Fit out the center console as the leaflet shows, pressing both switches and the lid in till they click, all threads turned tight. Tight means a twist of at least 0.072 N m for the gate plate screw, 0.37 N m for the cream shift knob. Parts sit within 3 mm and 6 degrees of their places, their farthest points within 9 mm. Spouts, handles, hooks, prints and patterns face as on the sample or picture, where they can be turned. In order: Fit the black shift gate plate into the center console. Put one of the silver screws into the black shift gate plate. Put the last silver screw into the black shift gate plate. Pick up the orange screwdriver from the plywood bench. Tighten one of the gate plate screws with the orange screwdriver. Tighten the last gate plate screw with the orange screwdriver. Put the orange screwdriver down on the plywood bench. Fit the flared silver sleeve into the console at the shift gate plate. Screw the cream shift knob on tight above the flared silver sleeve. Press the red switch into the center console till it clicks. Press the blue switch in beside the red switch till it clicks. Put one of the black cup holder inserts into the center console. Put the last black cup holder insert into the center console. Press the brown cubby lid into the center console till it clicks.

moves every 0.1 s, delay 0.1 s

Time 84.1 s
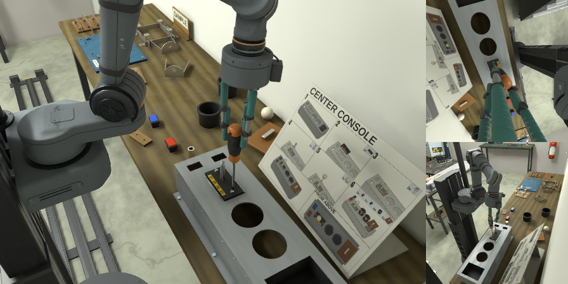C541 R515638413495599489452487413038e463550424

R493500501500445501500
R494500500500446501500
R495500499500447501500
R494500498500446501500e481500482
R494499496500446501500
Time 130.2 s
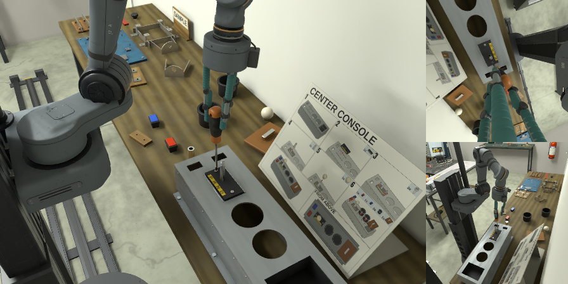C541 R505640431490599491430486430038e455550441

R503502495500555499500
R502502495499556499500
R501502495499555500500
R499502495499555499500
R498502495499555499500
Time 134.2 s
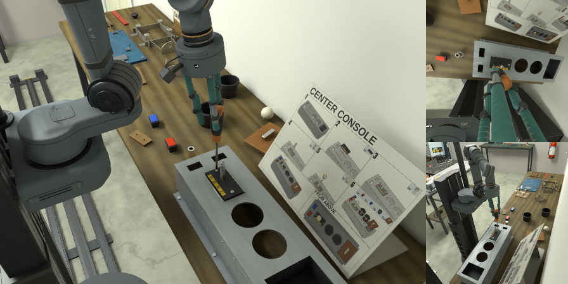C541 R500638429513599499599487491038e434549433

R500499500
R500500501500499500500
hold
hold
hold
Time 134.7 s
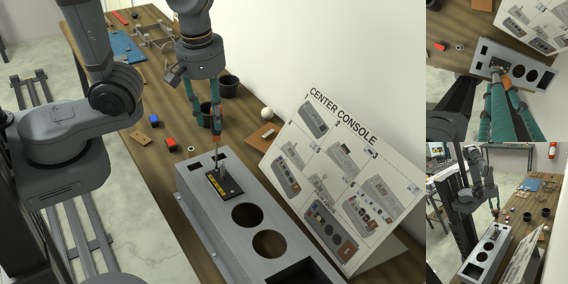C541 R500638428513599501599487506038e434549432

hold
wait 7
R500501500
R500503500
R500505500
R500504500500502500500
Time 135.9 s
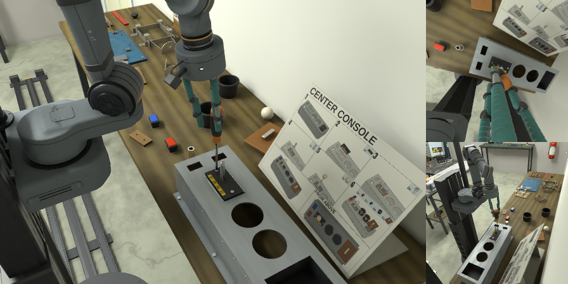C541 R500639428513599501599487506038e434549432

R500503501500512500500
R500502502500524500500
R500502504500538500500
R501502505500549500500
R502502505500554500500
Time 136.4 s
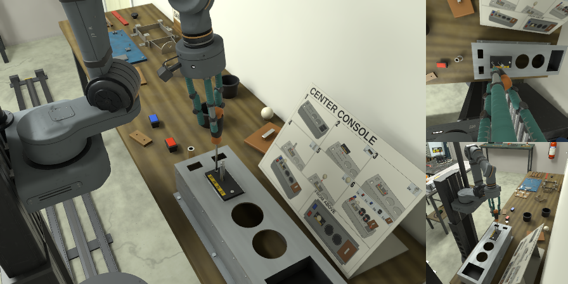C541 R500640430512599495592487463038e435549435

R503502504501555500500
R504502503501555500500
R505502502501556500500
R505502501501555500500
R504502500500555499500
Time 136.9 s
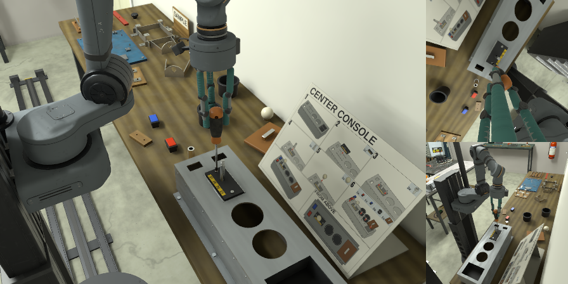C541 R502640432501599487514487402038e444548441

R504502499500555499500
R505502498500555499500
R505502497500555500500
R504502497500556500500
R503502496500555499500
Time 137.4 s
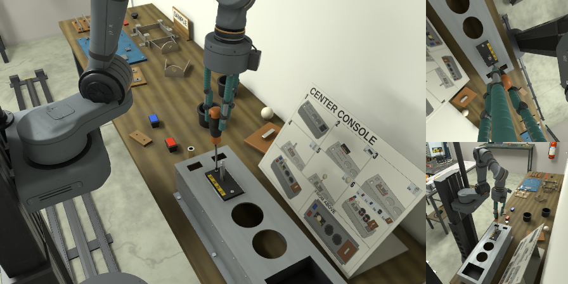C541 R505640431489599492423487438038e455550441

R502502496499555499500
R501502495499555499500
R500502495500555500500
R500502495500555500500
R499502495499555500500
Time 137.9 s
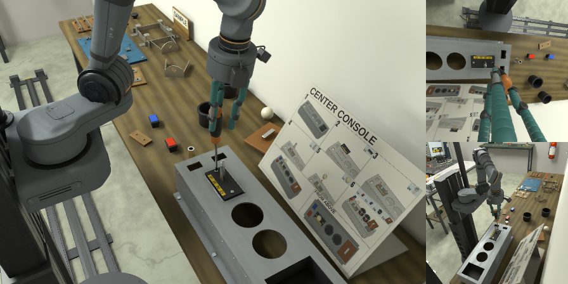C541 R505640428488599505407487535038e459551437

R497502496499555500500
R496502496499555500500
R496502497499555500500
R496502498499553501500
R497502499499543501500
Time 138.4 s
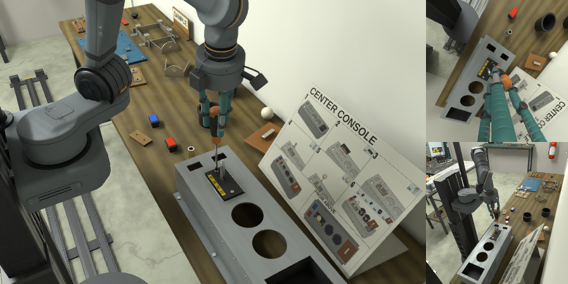C541 R503640426498599513483487598038e453550437

R498501500500532501500
R499498500500517501500
R500495500500504500500
R501495500500490500500
R502498500500476500500
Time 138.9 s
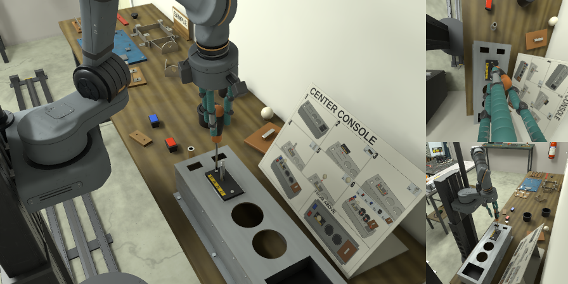C541 R503639426503599513519487597038e448550439

R504500500500462500500
R505500501500451500500
R505500502500446500500
R504500504500446500500
R503500505500446500500
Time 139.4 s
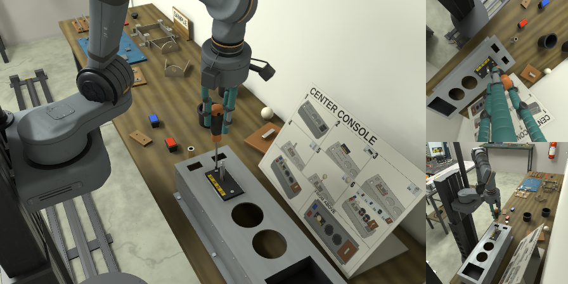C541 R505638427492599510441487579038e455550436

R502500505501446499500e506503505
R501500505501446499500
R499500505500446500500
R499499505500446500500
R498500505501446500500
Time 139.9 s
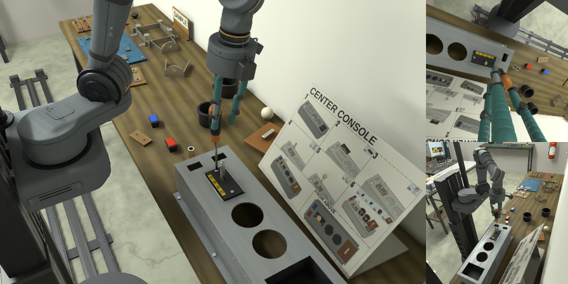C541 R505638429488599499401488499038e458551439

R497500504501445500500
R496499503500445500500
R495499502500446500500
R495500502500446501500
R495500501500446501500
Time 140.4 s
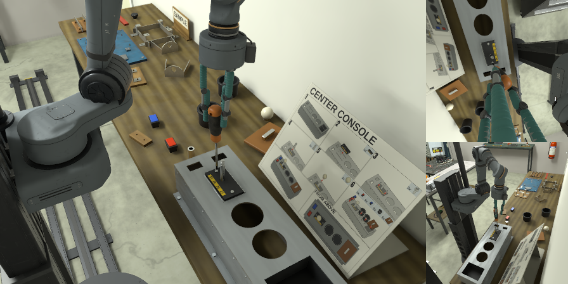C541 R503638432495599489460488409038e451549441

R495500499500447500500
R495500498500446500500
R495499497500446501500
R496499497500446501500
R497500496500446501500e486501493
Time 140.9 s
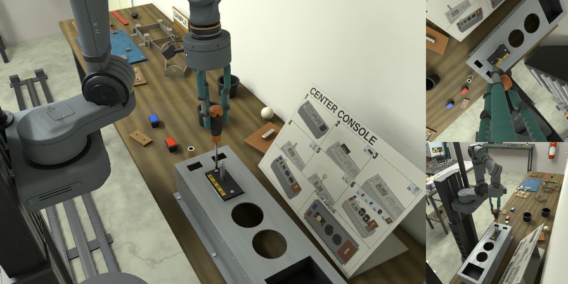C541 R501638431508599490557487419038e440548439

R498500495500445500500
R499500495500447500500
R500500496499457500500
R500500497500470500500
R500500499500483501500
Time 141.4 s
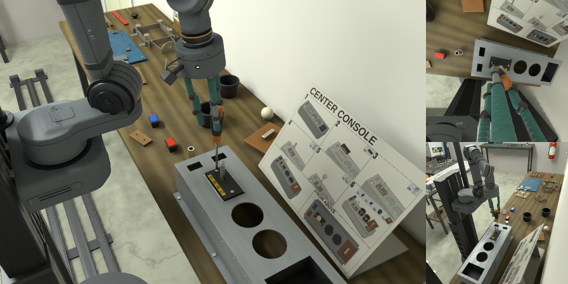C541 R500639428513599500599487496038e434549434

R500499500
hold
hold
hold
hold
hold
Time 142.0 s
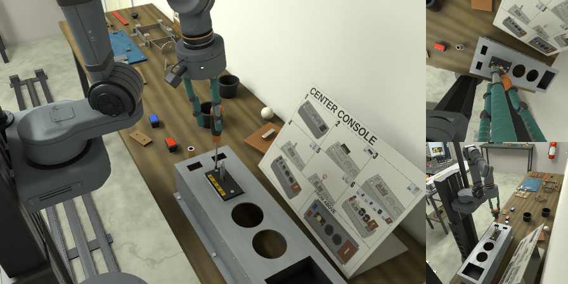C541 R500638428512599501599488506038e434549432

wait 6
R500502500
R501504500
R501505500
R500504500500502500500
R500503501500511499500
R500503502500524500500
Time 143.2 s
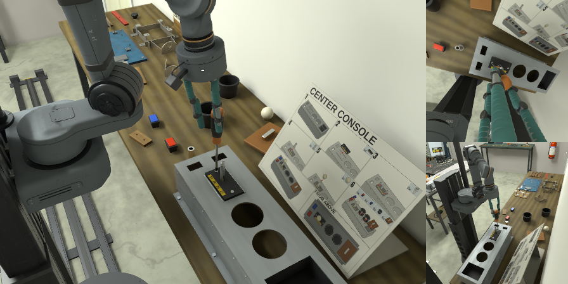C541 R500640428512599501599488504038e435549432

R501503503500538500500
R501503504500549500500
R502503504500554500500
R503503504501555500500
R503503503501555499500
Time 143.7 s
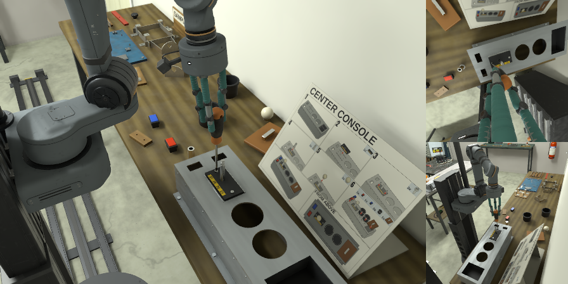C541 R500640430509599492576487437038e438548438

R504503502501556499500
R504503501501555499500
R505503501501555499500
R505503500501555499500
R505503499500555499500
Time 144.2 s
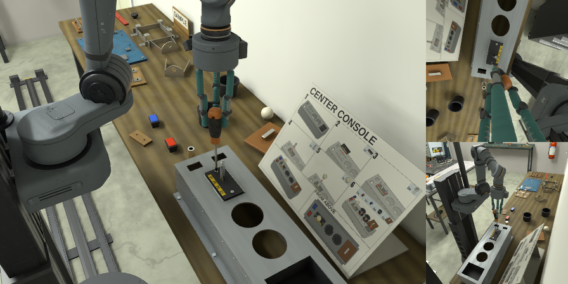C541 R502640431498599488484488402038e448549441

R505503498500555499500
R504503497500555499500
R503503496500556499500
R502503495500556499500
R502503495500555499500
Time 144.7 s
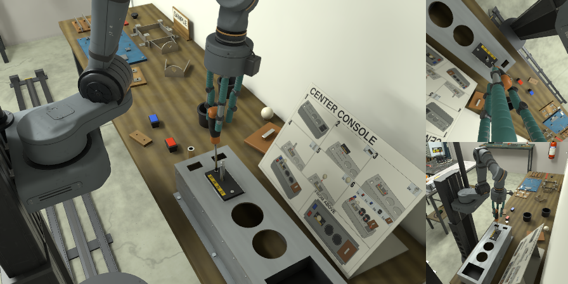C541 R505640431489599494412487455038e457551440

R501503495500555499500
R500503496500555500500
R500503496499555500500
R499503496499555500500
R498503496500555500500
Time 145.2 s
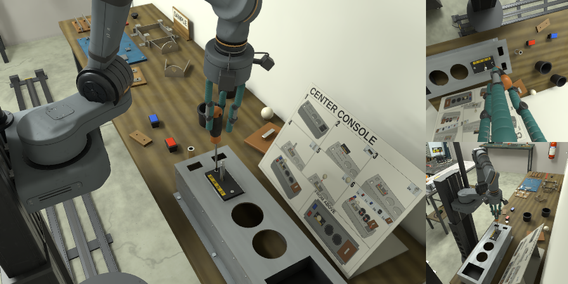C541 R505640428491599508423488562038e457551437

R497503497500555500500
R497503498499553500500
R497503500499543500500
R498502500499532500500
R500499500500517501500
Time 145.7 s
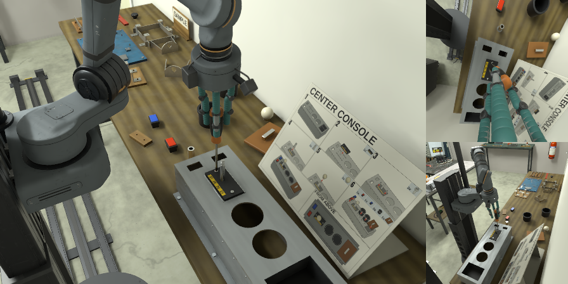C541 R503640426501599512507488599038e450550438

R501496499500504501500
R502495500500490500500
R501497500500476499500
R502499501500462500500
R504500502499452500500
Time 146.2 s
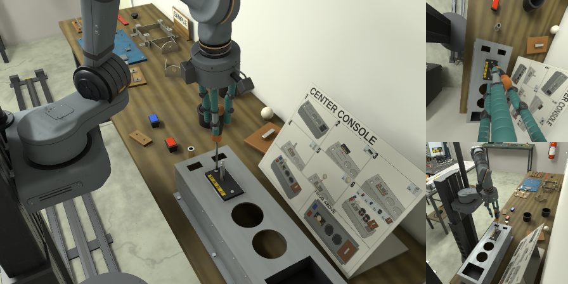C541 R503639426501599512503488599038e450550438

R505501502499447500500
R503500504500446500500
R502500504500446499500
R500500505500446499500
R499500505500446500500e502501507
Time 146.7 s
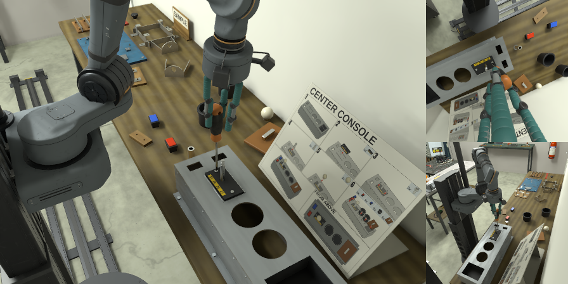C541 R505639428491599506419489558038e456551437

R499500505499446500500
R498500505499445500500
R498499504499446500500
R497500503499446501500
R496500503499446501500
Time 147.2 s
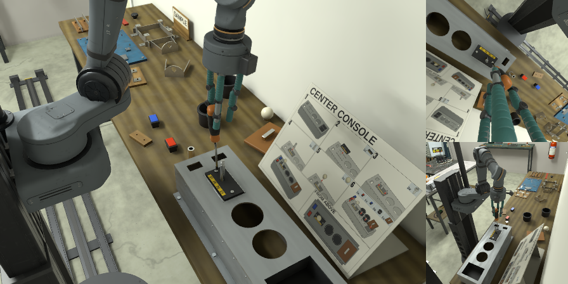C541 R504639431491599494409489459038e454550441

R495500502499446501500
R495500501500446500500
R495500500500446501500
R495499500499446501500
R496499499498447501500
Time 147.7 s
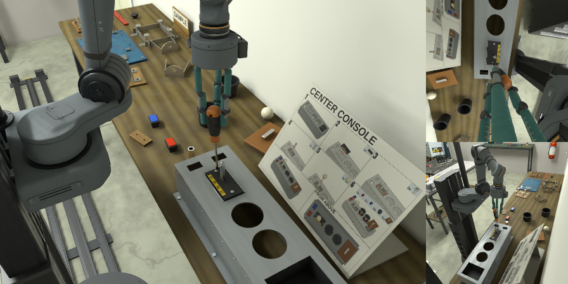C541 R502639432501599487490487401038e444548442

R496500498498446501500
R496500497499445501500
R497500496499446501500
R498500495498446501500e488503491
R499500496498448501500e492503491
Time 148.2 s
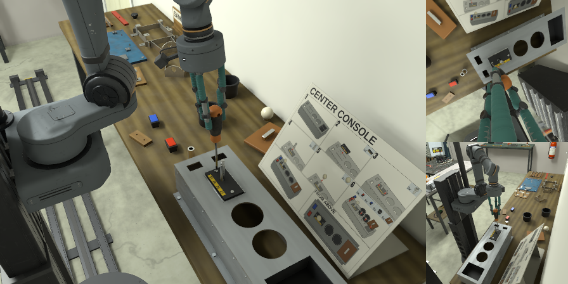C541 R500639430513599492579485441038e434548438

R499499497499457501500e497501494
R500499497499469501500e500500500
R500500498499484500500
hold
hold
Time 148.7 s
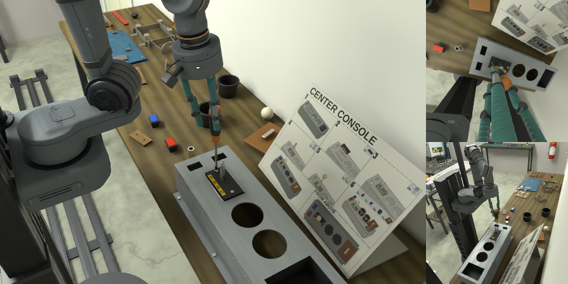C541 R499639429515599500599485505038e432549436

hold
hold
hold
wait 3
R500500500500499500500
hold
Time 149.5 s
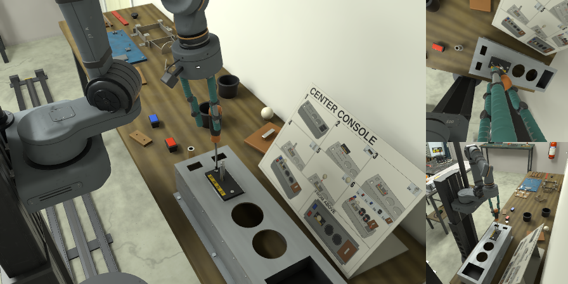C541 R499639429515599499599485505038e432549436

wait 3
R500501500
R500503500e502499504
R500505500e503498506
R500504501500502500500e503499506
R501504502500512500500e502499510
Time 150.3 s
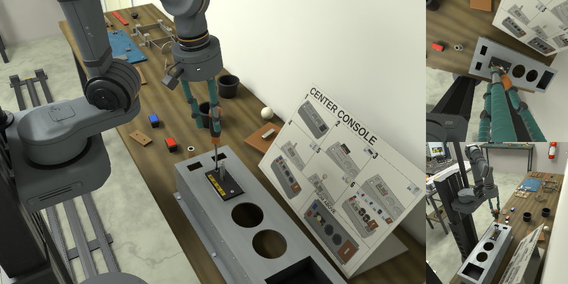C541 R499640429515599500599485506038e433549437

R501503503500524500500e503499512
R501503505500538500500
R502503506500549500500
R504503505500554500500
R505503504501555500500
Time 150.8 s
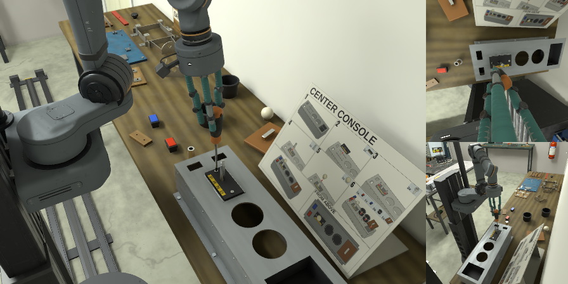C541 R500640431512599491587485454038e435548443

R505502502501555499500
R506502502501555499500
R506502501500555499500
R506502499500555499500
R506502498500555499500
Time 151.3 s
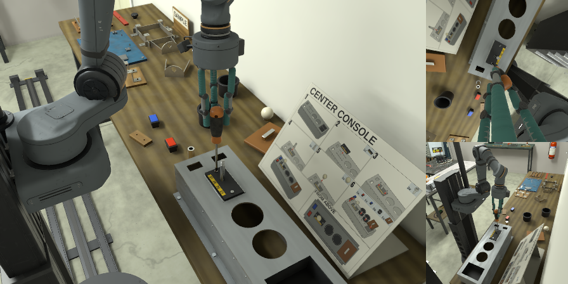C541 R503640433498599485504485401038e448550445

R506502497500555499500
R505502496500555499500
R504502495500556499500
R503502494500556499500
R502502494500553499500
